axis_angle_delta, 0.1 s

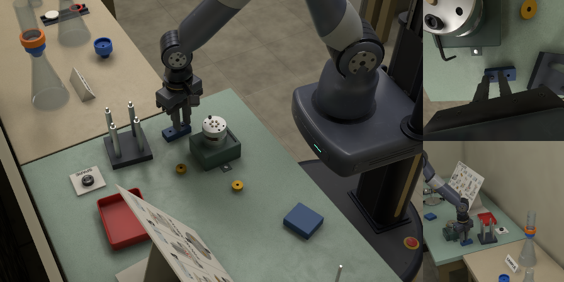R 468 -95 35, 0 0 -100, 92 39 0, 22. Base. Camera 741 886 1009, -24 -66 -72, -93 36 -2

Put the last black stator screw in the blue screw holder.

position: -0.4 0.7 2.8; rotation: 0.00 0.04 -1.00 1.5
base: 0.0 0.0 0.0
